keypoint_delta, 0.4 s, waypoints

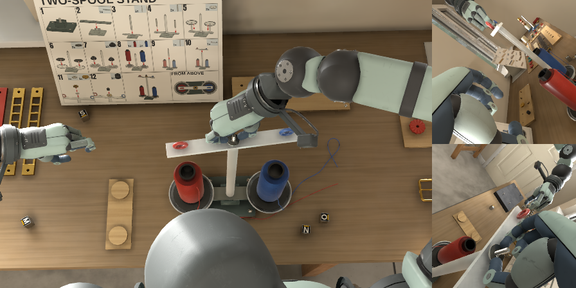R 19 785 298, 0 100 0, -98 0 -19, 8, tips 14 23 91, 15 52 92, 6 37 59, -8 34 52. L -258 863 298, 41 91 10, -88 42 -21, 23, tips 14 -14 91, 14 -64 91, 5 -36 62, -8 -34 55. Base. Camera 1935, -1 94 35, 100 1 0

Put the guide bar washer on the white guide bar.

R500505500497500498505500500t500501499i500496499m500500499r500500500 L500500500496502499504498501t500500500i500500500m500500500r500500500 B500500500
